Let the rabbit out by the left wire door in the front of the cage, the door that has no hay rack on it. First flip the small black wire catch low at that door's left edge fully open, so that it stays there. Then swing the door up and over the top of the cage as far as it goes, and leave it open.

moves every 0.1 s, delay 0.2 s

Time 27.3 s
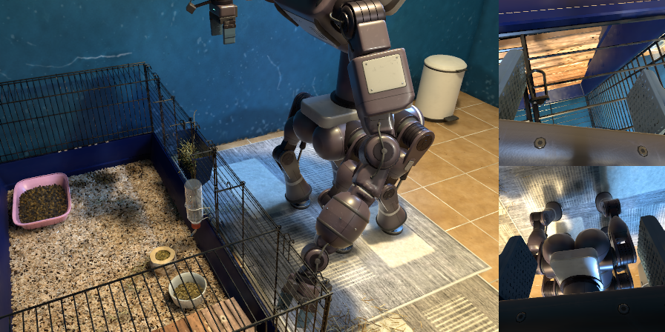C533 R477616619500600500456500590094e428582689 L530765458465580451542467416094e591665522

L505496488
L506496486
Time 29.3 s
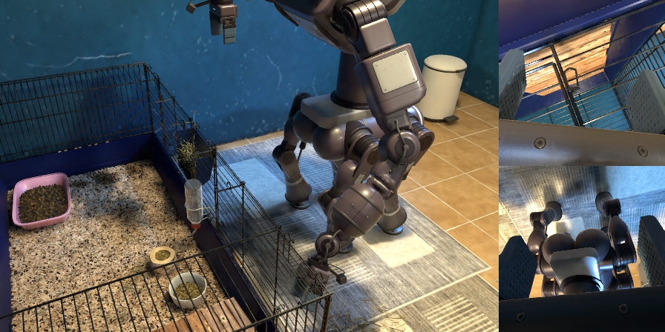C533 R477616619500600500456500590094e428582688 L538762470459576449519452414094e607666530

L496500512491517496500
L494501511492517496460
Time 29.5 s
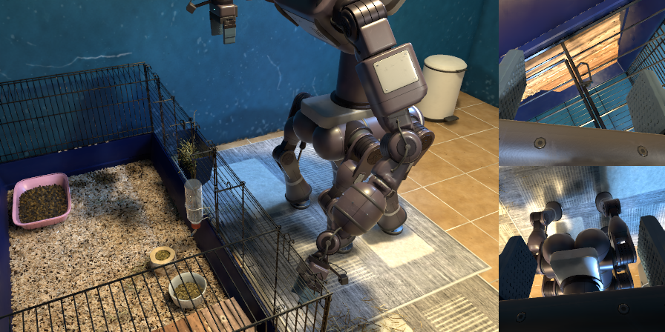C533 R477616619500600500456500590094e428582688 L537762473455574449507446416089e609666532

L494501510492517496464
L493501509491517496500
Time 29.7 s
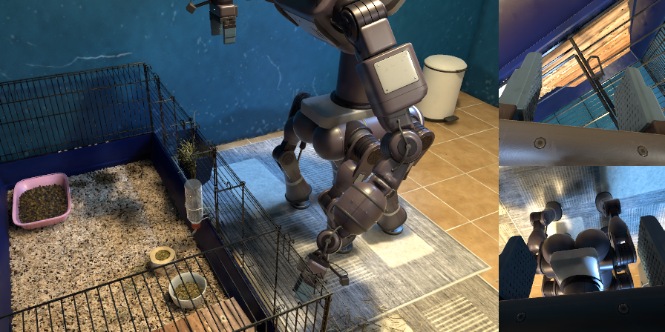C533 R477616619500600500456500590094e428582688 L537762475451572450495441420060e610667533

L493501509491517496500
L491501509492517496500
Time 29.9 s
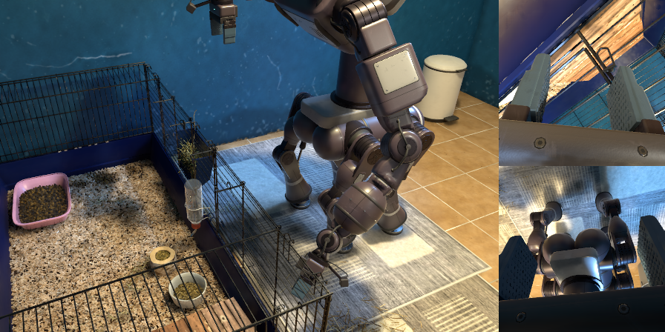C533 R477616619500600500456500590094e428582688 L535762477447570453483437424054e610667534

L490502508492517496500
L488502507491517496500
